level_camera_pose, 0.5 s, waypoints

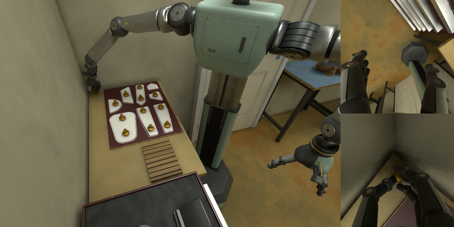R -553 792 1112, -23 95 22, 48 -9 87, 10, tips 0 -9 144, 23 4 145, 0 18 146, -23 4 145. L 431 560 311, 0 100 1, -86 0 51, 126, tips 0 76 145, 23 -74 147, 0 -74 147, -23 -74 147. Base. Camera 1676, 1 67 74, 100 -2 0
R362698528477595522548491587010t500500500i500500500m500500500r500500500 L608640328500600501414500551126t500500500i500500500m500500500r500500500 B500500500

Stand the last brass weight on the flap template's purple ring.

R362696528476595521547492588000t500510496i500497499m500490497r500496499 L608640328500600500414500551126
